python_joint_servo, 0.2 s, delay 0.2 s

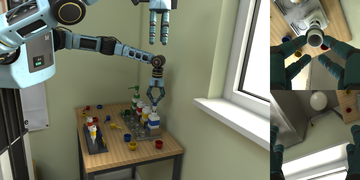R joints 123 -6 -130 16 -40 111 109, 577 -114 601, 0 0 -100, 0 100 0, 112, tips 19 -66 131, 19 66 131, -19 66 131, -19 -66 131. L joints 82 34 -95 52 -89 79 12, 602 302 239, -2 0 -100, 99 -11 -2, 22, tips 19 19 131, 19 -19 131, -19 -14 130, -19 14 130. Torso joints 873. Base. Camera 553 -787 642, -6 95 -31, 100 7 4
right.servo_j([2.153, -0.097, -2.276, 0.287, -0.703, 1.938, 1.906])
right.gripper.move(0.112)
right.move_thumb(0.019, -0.066, 0.131)
right.move_index(0.019, 0.066, 0.131)
right.move_middle(-0.019, 0.066, 0.131)
right.move_ring(-0.019, -0.066, 0.131)
left.servo_j([1.427, 0.593, -1.659, 0.899, -1.554, 1.379, 0.204])
left.gripper.move(0.022)
left.move_thumb(0.019, 0.019, 0.131)
left.move_index(0.019, -0.019, 0.131)
left.move_middle(-0.019, -0.014, 0.130)
left.move_ring(-0.019, 0.014, 0.130)
torso.move(0.873)
base.move(0.000, 0.000, 0.000)

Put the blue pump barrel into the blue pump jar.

right.servo_j([2.155, -0.094, -2.275, 0.293, -0.702, 1.936, 1.908])
left.servo_j([1.303, 0.496, -1.664, 0.722, -1.560, 1.260, 0.129])
left.gripper.move(0.007)
left.move_thumb(0.019, 0.016, 0.131)
left.move_index(0.019, -0.016, 0.130)
left.move_middle(-0.019, -0.015, 0.130)
left.move_ring(-0.019, 0.015, 0.130)
